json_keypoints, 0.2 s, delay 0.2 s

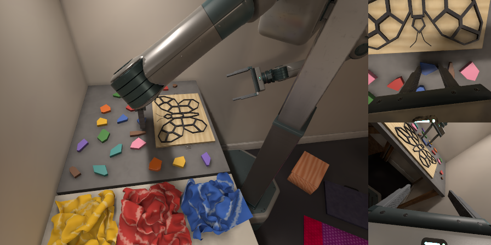R 233 -85 57, 74 54 -41, 65 -39 66, 128. L 450 401 6, 0 -1 -100, -80 60 0, 58. Base. Camera -126 853 691, 42 -59 -69, -78 -62 5
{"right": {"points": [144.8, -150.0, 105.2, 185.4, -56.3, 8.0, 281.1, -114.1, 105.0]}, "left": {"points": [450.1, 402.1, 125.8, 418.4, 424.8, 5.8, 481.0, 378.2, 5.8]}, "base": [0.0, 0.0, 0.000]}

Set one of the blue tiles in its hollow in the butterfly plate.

{"right": {"points": [144.6, -149.8, 105.2, 185.3, -56.1, 8.0, 281.0, -113.9, 105.1]}, "left": {"points": [450.2, 402.1, 132.0, 421.7, 422.3, 12.0, 477.8, 380.6, 12.0]}, "base": [-0.1, -0.1, 0.000]}
